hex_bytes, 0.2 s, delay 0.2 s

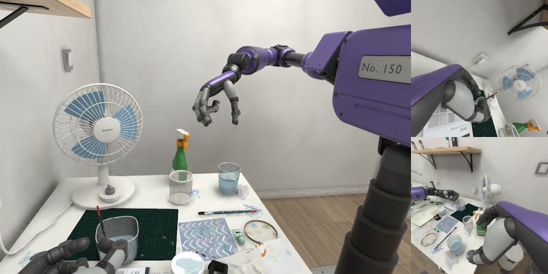R 82 244 951, 18 83 -53, -93 -2 -36, 100, tips 26 18 218, 42 145 219, 12 145 220, -17 71 115, -37 68 104. L -196 373 380, 12 10 99, 97 -20 -10, 8, tips 29 -57 196, 31 -107 198, 11 -76 130, -17 -70 116, -37 -68 104. Camera 1247, 2 33 95, 100 -7 0

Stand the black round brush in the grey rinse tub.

80080080080080080066E8008008008008008008008008008008008008008008009429656FE800800800F3A800800800800800800800800800800800800800800800
